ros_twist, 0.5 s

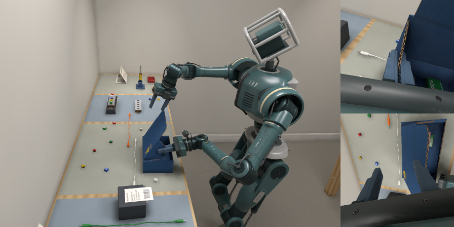R 549 -45 301, 35 -10 -93, -93 -16 -33, 56. L 540 88 132, 98 1 -20, 1 -100 3, 2. Base. Camera 676 1174 906, -14 -88 -46, -99 13 6

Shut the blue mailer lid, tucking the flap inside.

right_twist: {linear: {x: -0.009, y: 0.063, z: -0.093}, angular: {x: 0.23, y: 0.16, z: -0.25}}
right_gripper: {position: 0.056}
left_twist: {linear: {x: 0.000, y: 0.000, z: 0.000}, angular: {x: 0.00, y: 0.00, z: 0.00}}
left_gripper: {position: 0.003}
cmd_vel: {linear: {x: 0.000, y: 0.000}, angular: {z: 0.000}}
